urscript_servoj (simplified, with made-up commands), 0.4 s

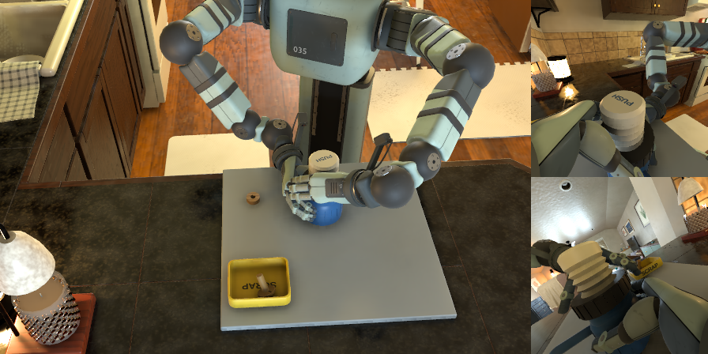R joints 101 6 42 106 -37 55 3, 498 175 966, 22 96 -17, 98 -22 2, 73, tips 11 -3 105, 17 83 105, 3 82 106, -11 83 104. L joints 114 31 39 64 -15 -81 -36, 501 175 1009, -65 -27 -71, -39 92 0, 81, tips 10 23 98, 19 -97 101, 3 -100 104, -12 -102 97. Torso joints 682. Base. Camera 1273 393 1799, -66 -29 -69, -38 93 -3
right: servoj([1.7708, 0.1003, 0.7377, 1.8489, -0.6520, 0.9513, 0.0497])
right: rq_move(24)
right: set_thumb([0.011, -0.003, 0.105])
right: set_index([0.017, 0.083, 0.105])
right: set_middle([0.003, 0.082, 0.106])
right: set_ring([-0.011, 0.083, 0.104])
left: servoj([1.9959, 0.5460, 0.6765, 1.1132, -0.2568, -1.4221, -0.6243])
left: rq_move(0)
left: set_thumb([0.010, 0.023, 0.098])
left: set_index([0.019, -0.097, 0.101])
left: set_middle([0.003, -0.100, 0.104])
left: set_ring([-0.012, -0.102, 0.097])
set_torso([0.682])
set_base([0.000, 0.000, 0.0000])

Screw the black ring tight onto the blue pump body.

right: servoj([1.7720, 0.0990, 0.7376, 1.8513, -0.6551, 0.9543, 0.0470])
right: rq_move(71)
right: set_thumb([0.013, 0.025, 0.106])
right: set_index([0.016, 0.069, 0.107])
right: set_middle([0.005, 0.068, 0.106])
right: set_ring([-0.010, 0.078, 0.105])
left: servoj([2.0603, 0.5993, 0.6295, 1.2300, -0.2427, -1.2885, -0.5934])
left: set_thumb([0.010, 0.024, 0.097])
left: set_index([0.018, -0.097, 0.101])
left: set_middle([0.003, -0.098, 0.104])
left: set_ring([-0.012, -0.101, 0.098])
set_base([0.000, 0.000, 0.0001])
